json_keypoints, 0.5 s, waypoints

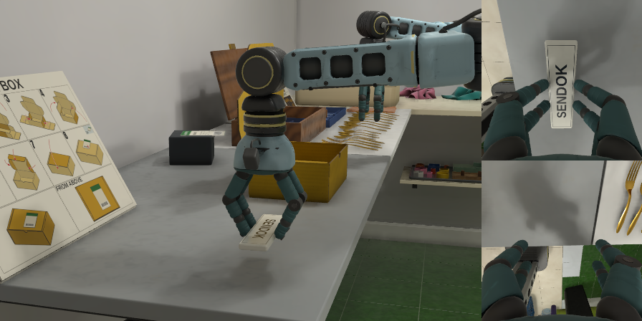R 442 -323 933, 1 -7 -100, 4 -100 7, 98, tips 19 -57 131, 19 57 131, -19 57 131, -19 -57 131. L 490 507 864, 0 0 -100, 100 5 0, 34, tips 19 25 130, 19 -26 131, -19 -25 131, -19 25 131. Base. Camera 238 1390 1139, 30 -93 -19, -95 -31 -1
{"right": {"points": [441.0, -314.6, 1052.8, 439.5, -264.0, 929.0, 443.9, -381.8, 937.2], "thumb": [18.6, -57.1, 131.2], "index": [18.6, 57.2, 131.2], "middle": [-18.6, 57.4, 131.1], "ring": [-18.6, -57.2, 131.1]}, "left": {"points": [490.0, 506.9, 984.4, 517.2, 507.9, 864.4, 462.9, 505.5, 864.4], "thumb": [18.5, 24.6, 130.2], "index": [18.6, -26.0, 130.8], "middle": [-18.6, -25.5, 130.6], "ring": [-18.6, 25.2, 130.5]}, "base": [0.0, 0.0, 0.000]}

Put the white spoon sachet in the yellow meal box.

{"right": {"points": [440.9, -314.7, 1052.7, 439.3, -264.2, 928.9, 443.6, -381.9, 937.1], "thumb": [18.6, -57.5, 131.1], "index": [18.6, 56.9, 131.3], "middle": [-18.6, 56.9, 131.4], "ring": [-18.6, -57.8, 131.3]}, "left": {"points": [505.2, 315.2, 1020.6, 524.8, 315.8, 900.6, 485.2, 314.0, 900.7], "thumb": [18.5, 12.8, 126.7], "index": [18.6, -6.1, 124.3], "middle": [-18.6, -6.8, 124.2], "ring": [-18.6, 6.3, 124.1]}, "base": [0.1, 0.1, 0.000]}
